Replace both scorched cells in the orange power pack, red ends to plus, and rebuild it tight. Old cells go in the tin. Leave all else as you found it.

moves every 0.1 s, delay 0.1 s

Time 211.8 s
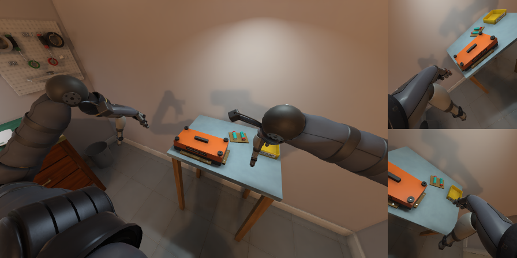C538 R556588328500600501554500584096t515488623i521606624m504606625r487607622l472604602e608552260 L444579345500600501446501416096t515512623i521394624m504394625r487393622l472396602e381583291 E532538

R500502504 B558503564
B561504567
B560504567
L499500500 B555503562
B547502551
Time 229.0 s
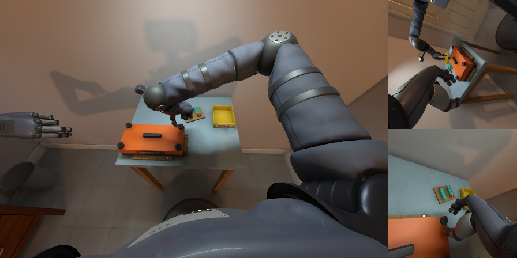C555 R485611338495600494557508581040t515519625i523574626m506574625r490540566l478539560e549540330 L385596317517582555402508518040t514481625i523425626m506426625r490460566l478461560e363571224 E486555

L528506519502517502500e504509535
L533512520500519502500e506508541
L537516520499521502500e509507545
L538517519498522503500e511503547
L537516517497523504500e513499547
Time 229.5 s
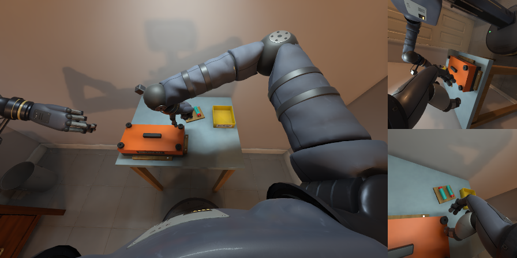C555 R485612338495600494557508581040t515519625i523574626m506574625r490540566l478539560e549540330 L403602327533582547414505551040t514481625i523425626m506426625r490460566l478461560e367576246 E486555

L536512515497523505500e514493545
L533508513497522507500e516490544
L528505512498521508500e517486542
L524502510498520509500e517482538
L519499509498519510500e517478534
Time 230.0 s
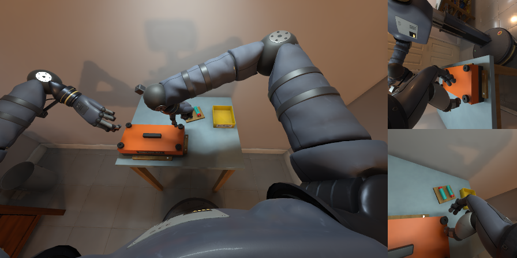C555 R485612338495600494557508581040t515519625i523574626m506574625r490540566l478539560e549540330 L421607333538588528442499582040t514481625i523425626m506426625r490460566l478461560e376569269 E486555

L515497508498518511500e518477532
L511495508498516512500e519478529
L507493507498515512500e518476524
L504491507498513512500e518475522
L502490506498511511500e517477519
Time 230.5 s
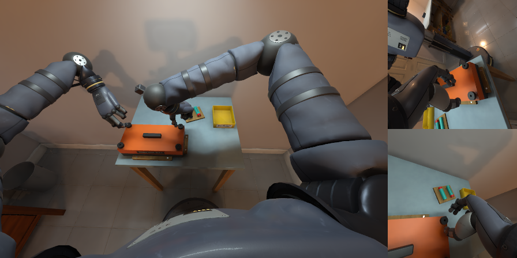C555 R485612338495600494557508581040t515519625i523574626m506574625r490540566l478539560e549540330 L427605337525596514472493596040t515481625i523425626m506426625r490460566l478461560e386557283 E486555

L501489506498510511500e516479516
Re500500500 L499489505499509510500e515480513
L498489505499507509500e513482510
L498489504499506508500e512485509
L498490503499505507500e510485506
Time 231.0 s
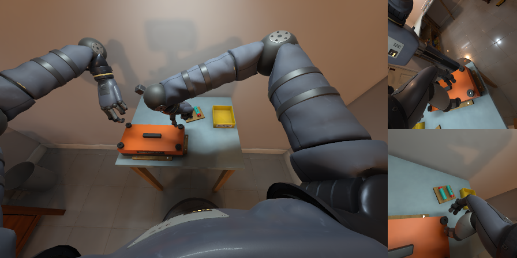C555 R485612338495600494557508581040t515519625i523574626m506574625r490540566l478539560e549540330 L426599340509599509489492599040t514481625i523425626m506426625r490460566l478461560e394546290 E486555

L498492503500504506500e508489505
L498493503500503505500e507492504
L499495502e505493503
L499497501500500502500
hold
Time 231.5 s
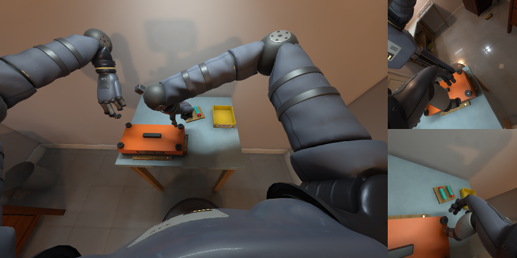C555 R485611338495600494557508581040t515519625i523574626m506574625r490540566l478539560e549540330 L425596341500600508495492600040t514481625i523425626m506426625r490460566l478461560e397542292 E486555

hold
L500503499
L500517499e501501502
L500532500e502507503
L501536500e502514504
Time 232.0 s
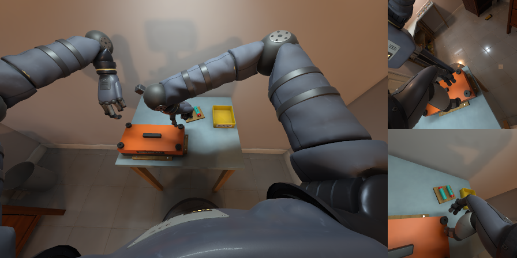C555 R485612338495600494557508581040t515519625i523574626m506574625r490540566l478539560e549540330 L424601341499600508495492600040t514481625i523425626m506426625r490460566l478461560e398543292 E486555

L501532500e501515502
L500519500e500508500
hold
hold
hold
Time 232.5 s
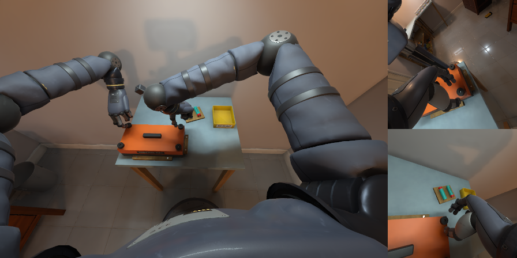C555 R485612338495600494557508581040t515519625i523574626m506574625r490540566l478539560e549540330 L425612341500600508495492600040t514481625i523425626m506426625r490460566l478461560e398547293 E486555

R500508500 L500508500
R500518500 L500517501499501500500
R500523501500501500500 L501523501
R500522501 L501523501
R501514500 L500515500
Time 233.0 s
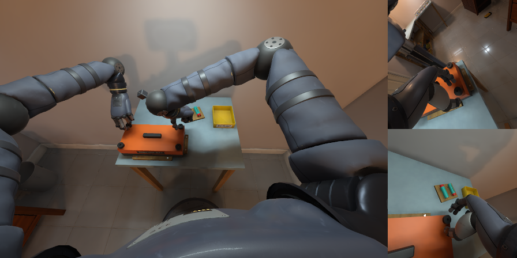C555 R485619338496600493558508581040t515519625i523574626m506574625r490540566l478539560e548545331 L425619341500600507496493600040t514481625i523425626m506426625r490460566l478461560e399552294 E486555

R500505499
R500500499 L500500499
hold
Rt500506500i500494500m500496500 Lt501494500i500505500m500504500
Ri500493500m500495500 Li500505500m500505500
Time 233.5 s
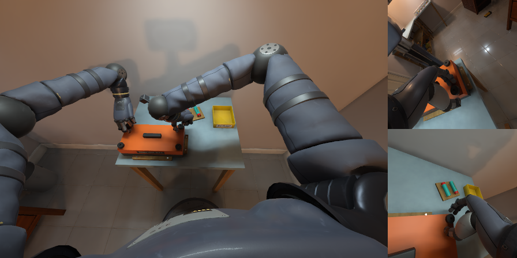C555 R485622338495600494558508581039t515519625i523573626m506574625r490540566l478539560e548546331 L425622341500600507496493600040t515481625i523426626m506426625r490460566l478461560e399553294 E486555

R500500500500499500500t500506500i500493500m500495500 Lt500494500i500506500m500505500
Rt500505500i500493500m500495500 L500500500500499500500t500495500i500506500m500505500
Rt500505500i500493500m500500499 Lt500495500i500506500m500505500
Rt500505499i500497499m500501499 Lt500495500i500506500m501505500
Rt500505500 Lt500500499i500506500m501505500
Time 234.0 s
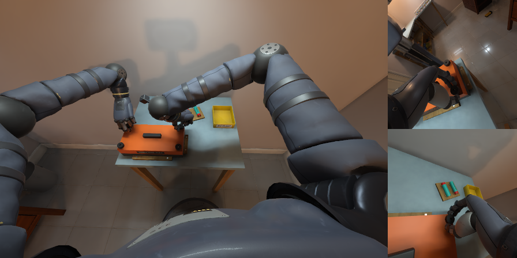C555 R486622338495600494557508581024t515528625i524564627m506570625r490540566l478539560e548546331 L425622341499600507495493600023t515472625i523435626m506435625r490460566l478461560e399553294 E486555

R499499500500499500500t501509497i499491497m500495499r500500499l501500499 L500500499501499500500i500501500m500505500
R500499500500498500500t502518494i498485496m500489497r500500497l501500497 L500500500t500497499i500503499m500501499
R500500500500497500500t503525490i498481494m500487496 L500500501500497500500t501486497i499506498m499503498r500500498l501500499
R500499500500495500500r500500497l501500497 L500500501500494500500t502476493i499511496m499507496r500500497l501500497
R500499500500487500500t504525491i497481494m500493498r500500497 L500500500500487500500t503475492i498513496m499510496r500500497
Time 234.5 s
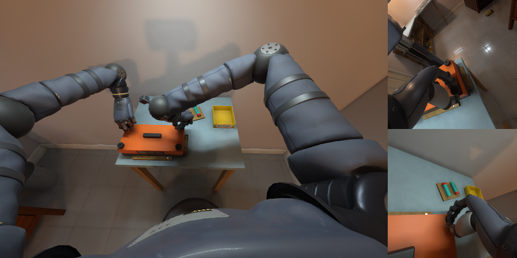C555 R486622338496600493555508583016t513532624i525563626m506562623r490540564l479539557e549546331 L425622341499600507492492599019t515471624i524437626m506437625r490460565l479461559e399553293 E486555

R500499500500477500500r500500497l500500498 L500499499500477500500r500500497l501500497e492500495
R499499500500462500500t506525491r500500497l500500498e524487499 L501499499501462500500i497513496m500510496r500500497
R499499500499449501500t507522492i496484494m499495498r500500497l500500498 L501499500501449500500r500500497l500500498
R499500499499443501500t507518494i496486495m499497499l500501498e542489496 L501500500500443499500t505476491i497513495r500500497l500500498e469502475
R499500499500442500500t507519494r499501498l500501498 L501499500500443499500
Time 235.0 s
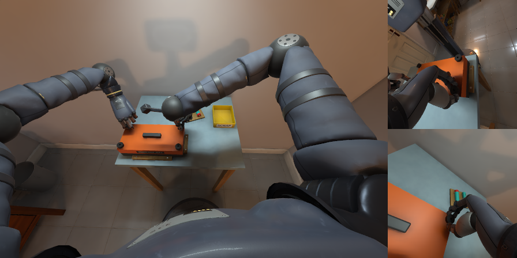C555 R486621338501600492493508599016t513531624i525562626m506562623r491540559l479539554e564540329 L425621341494600506433492574017t514470624i524438626m506439625r490460561l479461555e389554286 E486555

R499500498500445500500t506520493e535491493 L501499500500446500500t505473490i497514495m500510496r500499497l500499498e468497468
R499500498499448500500t506522492i497484494m500496498r500501498l500501499 L501499500500448500500l500499498
R499500498499456501500t505522492r500501499l500501499e514485494 L501499500501456499500l500499498e477493472
R500500498500465501500t505524491i497483494e502481495 L501499499501466499500r500499499
R500500498500471500500t505525490i498482493m500495498r500501499l500501499 L500499499500472500500
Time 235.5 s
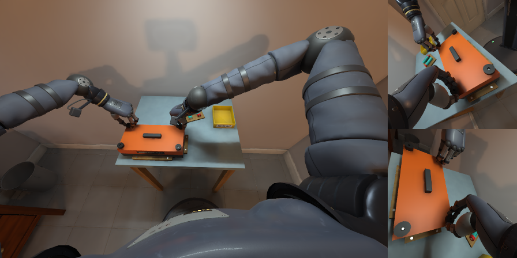C555 R486622338507600496416508554016t515531624i523563626m506561623r490541557l478541551e575533326 L425622341492600499401492491017t513470624i524438626m506439625r490459557l478459552e376552271 E486555

R499500499500473500500t505526490r500501499 L500499500500473500500t506472490r499499499l500499499
R499500499500473500500i497481493r500501499e505509501 L500499500500473500500e492488488
R499499498500472500500r499501500e514530503 L501499499500473500500
R500500499499471500500 L501499500500472501500t507473490i498515495m500511495r500498499
R500500499499471500500 L501499500500472501500e499480495
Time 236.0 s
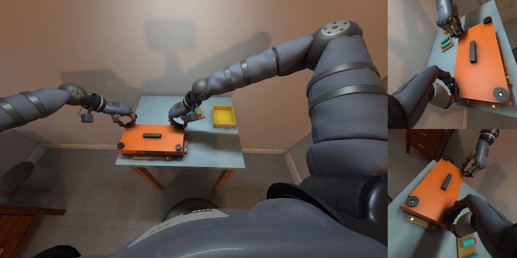C555 R485621338508600500400508506016t514531624i524562626m506561623r490542556l478542551e577540326 L425621341494600495418492443017t513470624i524438626m506439625r490458556l478458551e372545265 E486555

R500500499500471500500 L500499499500472500500
R501500499500470500500 L501500499500471500500
R501500499500469500500 L501500499500470501500e501490499
R501500499500469500500 L501500499499470501500e498505498
R501500499501466500500 L501500500499466501500e496517498
